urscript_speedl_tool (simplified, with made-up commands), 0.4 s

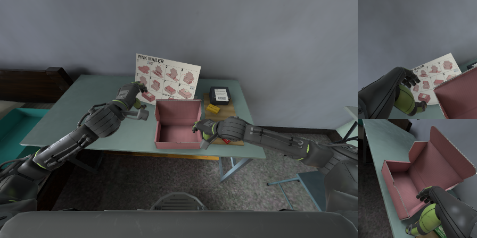R 106 543 303, 0 100 1, -55 0 83, 76, tips 15 3 125, 21 94 126, 4 93 125, -13 94 122, -27 94 107. L -145 371 391, 21 81 55, 2 56 -83, 50, tips 15 -14 124, 21 -79 125, 4 -80 125, -12 -80 122, -28 -82 110. Base. Head 0 53. Camera 1433, 0 80 61, 100 0 0

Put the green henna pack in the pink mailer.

right: speedl(in_tool([-0.204, -0.054, 0.003, -0.01, 0.00, 0.21]), a=5)
right: rq_move(76)
right: set_thumb([0.001, 0.019, 0.001])
right: set_index([0.000, -0.015, -0.001])
right: set_middle([0.000, -0.007, 0.000])
right: set_ring([0.000, -0.009, 0.000])
right: set_little([0.000, -0.007, 0.004])
left: speedl(in_tool([-0.017, -0.031, -0.011, -0.66, 0.01, -0.02]), a=5)
left: rq_move(94)
left: set_thumb([-0.001, 0.009, 0.000])
left: set_index([0.000, -0.010, 0.000])
left: set_middle([0.000, -0.011, 0.000])
left: set_ring([-0.001, -0.010, 0.000])
left: set_little([0.000, -0.011, 0.000])
set_base([0.000, 0.000, 0.000])
set_head([0.00, 0.00])
